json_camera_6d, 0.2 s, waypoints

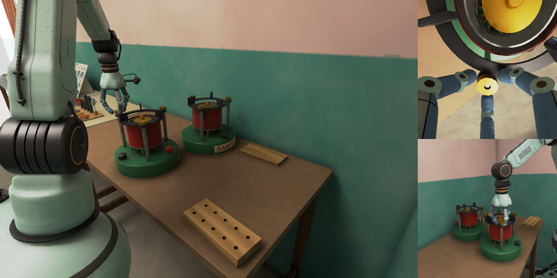R -357 -113 918, 2 90 43, -45 39 -80, 33, tips 0 -24 146, 21 12 147, -21 12 147. Base. Camera 506, -2 -90 -43
{"arm": {"position": [-0.357, -0.113, 0.918], "rotation": [0.892, 0.180, -0.414, -0.452, 0.389, -0.803], "gripper": 0.033, "thumb": [0.000, -0.024, 0.146], "index": [0.021, 0.012, 0.147], "middle": [-0.021, 0.012, 0.147]}, "base": [0.000, 0.000, 0.000]}

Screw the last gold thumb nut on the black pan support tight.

{"arm": {"position": [-0.356, -0.113, 0.918], "rotation": [0.995, 0.021, -0.093, -0.093, 0.429, -0.899], "gripper": 0.033, "thumb": [0.000, -0.024, 0.147], "index": [0.021, 0.012, 0.147], "middle": [-0.021, 0.012, 0.147]}, "base": [0.000, 0.000, 0.000]}
